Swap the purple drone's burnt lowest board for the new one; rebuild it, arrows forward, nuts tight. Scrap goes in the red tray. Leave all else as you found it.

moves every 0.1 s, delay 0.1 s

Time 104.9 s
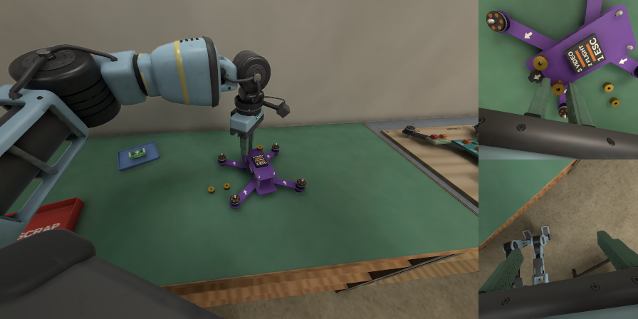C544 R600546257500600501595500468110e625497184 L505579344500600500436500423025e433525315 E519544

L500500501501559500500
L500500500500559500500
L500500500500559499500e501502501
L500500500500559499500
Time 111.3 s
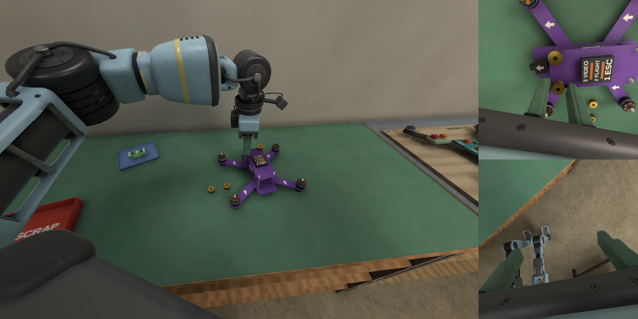C544 R600545257500600501595500468110e625497184 L505579344500600500499500400025e434523315 E519544

L500499500500514499500
L500499500500537499500
L500500500500553500500e500504501
L500500500500558500500
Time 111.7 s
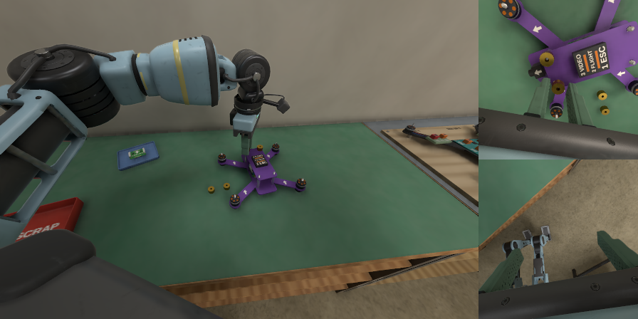C544 R600546257500600501595500468110e625497184 L505579344500600500454500411025e433524315 E519544

L501500500500559500500
L500500500500559499500
L500500500500559499500e500504501
L500501500501559499500
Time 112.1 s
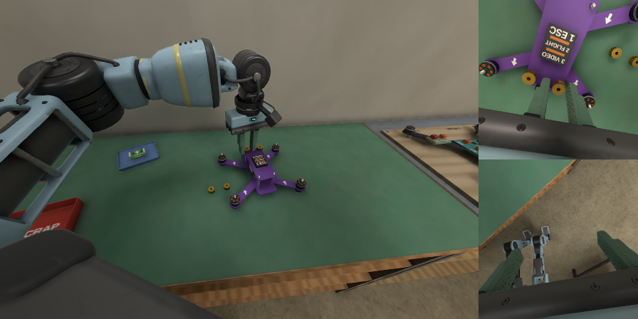C544 R600546257500600501595500468110e625497184 L505579344500600500402500478025e433527316 E519544

L500500500501559500500
L500500500500559500500
L500500500500559500500e499502500
L500500500500559499500
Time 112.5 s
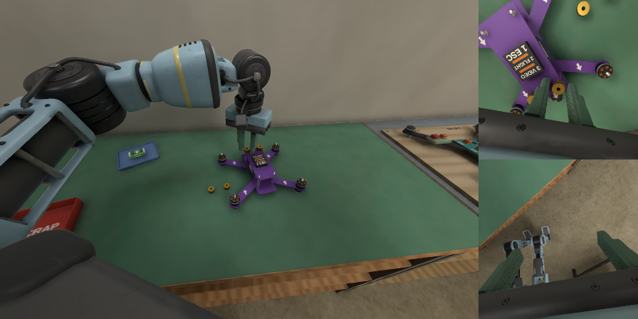C544 R600546257500600501595500468110e625497184 L505579344500600500421500561025e433528316 E519544

L500500500500559499500
L500501500500559500500
L500500500500559500500
L500500500500559499500
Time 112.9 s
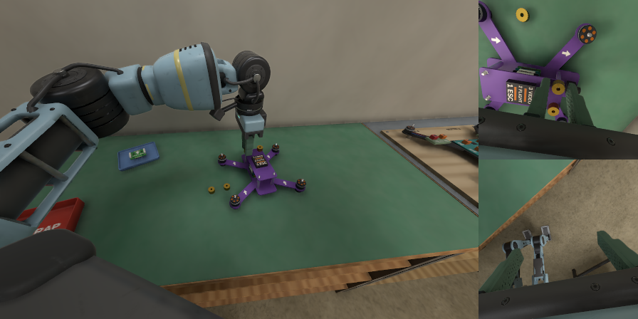C544 R600546257500600501595500468110e625497184 L505579344500600500497500600025e434531317 E519544

L500499500500559499500e498501500
L500500500501558500500
L500500500501558500500
L500500500500559499500
